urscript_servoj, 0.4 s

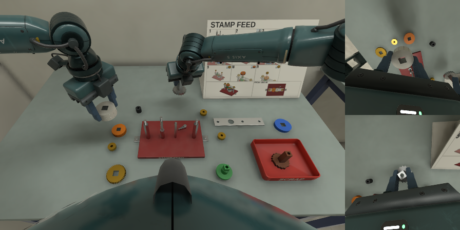R joints 94 17 -108 81 -110 56 60, 602 -27 115, 48 12 -87, 24 -97 0, 20. L joints 108 47 -111 112 -81 79 121, 421 189 162, 0 0 -100, 86 -52 0, 53. Torso joints 437. Base. Head 0 50. Camera 106 0 511, 64 0 -77, 0 -100 0
servoj([1.6415, 0.2899, -1.8897, 1.4121, -1.9170, 0.9810, 1.0494]) # right
rq_move(208) # right
servoj([1.8892, 0.8162, -1.9340, 1.9613, -1.4162, 1.3703, 2.1166]) # left
rq_move(133) # left
set_torso([0.437])
set_base([0.000, 0.000, 0.0000])
set_head([0.0000, 0.8710])

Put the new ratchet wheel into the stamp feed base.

servoj([1.7511, 0.3296, -1.8858, 1.8477, -2.0158, 1.2234, 1.5480]) # right
rq_move(237) # right
servoj([1.8871, 0.8161, -1.9355, 1.9622, -1.4194, 1.3680, 2.1180]) # left
rq_move(156) # left
set_torso([0.439])
